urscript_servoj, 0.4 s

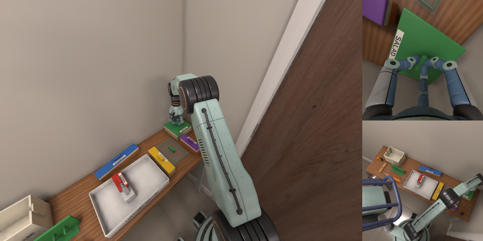R joints 29 39 72 4 64 -29, 504 -289 65, -5 1 -100, 100 -2 -5, 6, tips 0 -15 145, 6 7 142, -6 7 142. Torso joints 238. Base. Head -45 40. Camera 34 149 635, 53 -54 -65, -71 -70 0
servoj([0.5067, 0.6755, 1.2482, 0.0750, 1.1202, -0.5130])
rq_move(243)
set_thumb([0.000, -0.015, 0.145])
set_index([0.006, 0.007, 0.142])
set_middle([-0.006, 0.007, 0.142])
set_torso([0.238])
set_base([0.000, 0.000, 0.0000])
set_head([-0.7927, 0.7038])

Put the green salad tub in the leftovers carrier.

servoj([0.5141, 0.6029, 1.1789, 0.0720, 1.2600, -0.5093])
rq_move(237)
set_thumb([0.000, 0.009, 0.131])
set_index([-0.013, -0.008, 0.125])
set_middle([0.013, -0.008, 0.126])
set_base([0.000, 0.000, -0.0002])
